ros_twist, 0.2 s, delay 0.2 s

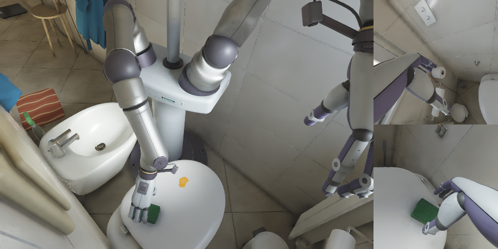R 456 186 531, 0 0 -100, 98 21 0, 93, tips 17 -3 137, 27 106 139, 5 107 138, -17 107 134. L 380 518 1103, 0 0 -100, -90 -44 0, 106, tips 17 12 136, 28 -115 137, 5 -116 138, -18 -116 134. Camera 652 402 1380, -57 -26 -78, -48 87 6

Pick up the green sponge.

right_twist: {linear: {x: 0.001, y: 0.000, z: -0.097}, angular: {x: 0.00, y: 0.00, z: 0.00}}
right_gripper: {position: 0.081}
right_thumb: {thumb_x: 0.000, thumb_y: 0.008, thumb_z: 0.000}
right_index: {index_x: 0.000, index_y: -0.008, index_z: -0.001}
right_middle: {middle_x: 0.000, middle_y: -0.007, middle_z: 0.000}
right_ring: {ring_x: 0.000, ring_y: -0.010, ring_z: 0.000}
left_twist: {linear: {x: 0.000, y: 0.000, z: 0.000}, angular: {x: 0.00, y: 0.00, z: 0.00}}
left_gripper: {position: 0.106}
left_thumb: {thumb_x: 0.000, thumb_y: 0.000, thumb_z: 0.000}
left_index: {index_x: 0.000, index_y: 0.000, index_z: 0.000}
left_middle: {middle_x: 0.000, middle_y: 0.000, middle_z: 0.000}
left_ring: {ring_x: 0.000, ring_y: 0.000, ring_z: 0.000}
